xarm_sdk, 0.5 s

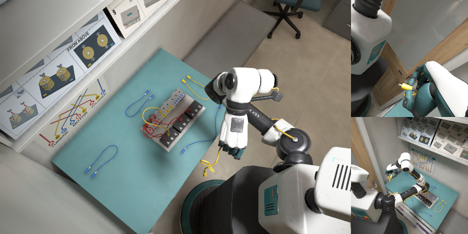R 223 -130 525, -5 13 -99, -4 99 13, 2, tips 17 34 107, 19 57 109, 7 44 66, -10 42 58, -21 41 53. Base. Camera 406 128 1272, 1 -41 -91, -99 -14 5
arm.set_servo_cartesian([223.4, -129.7, 524.9, 172.3, -2.6, -177.3])
arm.set_gripper_position(15)
arm.move_thumb(17.2, 33.7, 106.6)
arm.move_index(19.1, 56.7, 108.6)
arm.move_middle(6.7, 44.1, 65.9)
arm.move_ring(-9.6, 42.1, 58.4)
arm.move_little(-21.4, 40.6, 53.1)
base.move(0.0, 0.0, 0.0)

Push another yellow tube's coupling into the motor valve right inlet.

arm.set_servo_cartesian([222.8, -128.9, 525.1, 172.4, -2.6, -177.3])
arm.set_gripper_position(0)
arm.move_thumb(18.1, 37.7, 104.7)
arm.move_index(19.7, 52.0, 105.9)
arm.move_middle(6.7, 44.1, 65.4)
arm.move_ring(-9.7, 42.1, 57.9)
arm.move_little(-21.0, 40.6, 52.8)
base.move(-0.1, -1.6, -11.7)
